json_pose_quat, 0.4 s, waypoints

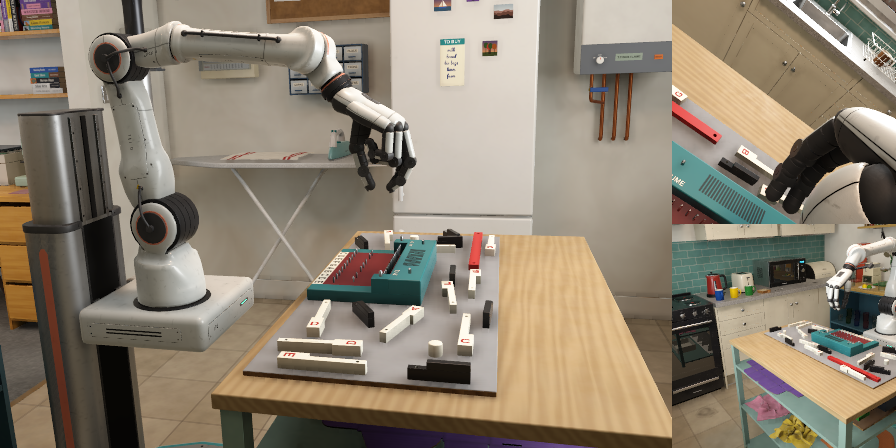R 538 25 223, 0 0 -100, 100 0 0, 24, tips 21 44 176, 34 89 178, 9 89 178, -14 57 94, -30 56 85. Base. Camera 766 -1240 434, -24 94 -22, 97 24 -3
{"arm": {"position": [0.538, 0.025, 0.223], "rotation": [0.000, 0.707, 0.707, 0.000], "gripper": 0.024, "thumb": [0.021, 0.044, 0.176], "index": [0.034, 0.089, 0.178], "middle": [0.009, 0.089, 0.178], "ring": [-0.014, 0.057, 0.094], "little": [-0.030, 0.056, 0.085]}, "base": [0.000, 0.000, 0.000]}

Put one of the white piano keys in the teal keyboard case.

{"arm": {"position": [0.548, 0.060, 0.233], "rotation": [0.001, 0.612, 0.791, -0.001], "little": [-0.030, 0.056, 0.084]}}
